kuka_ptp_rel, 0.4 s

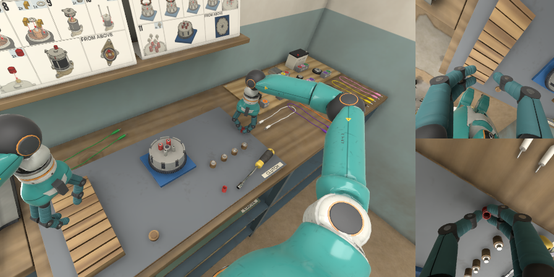R joints 124 90 -103 82 -73 79 -20, 550 -454 39, -1 0 -100, -82 -57 1, 6, tips 0 -12 145, 12 12 147, -12 11 147. L joints 129 77 -71 106 -69 102 1, 479 208 185, 0 0 -100, 50 -87 0, 30, tips 0 24 145, 12 -23 147, -12 -23 147. Torso joints 345. Base. Camera 130 133 692, 50 -47 -73, -60 -79 9

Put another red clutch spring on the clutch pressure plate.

R: PTP_REL {A1 2.53, A2 -0.31, A3 1.56, A4 1.02, A5 -0.12, A6 3.52, A7 2.34}
R: GRIP(0.0)
R: SET_thumb({thumb_x 0.0, thumb_y 1.1, thumb_z -0.9})
R: SET_index({index_x 0.0, index_y -1.1, index_z -0.1})
L: GRIP(29.5)
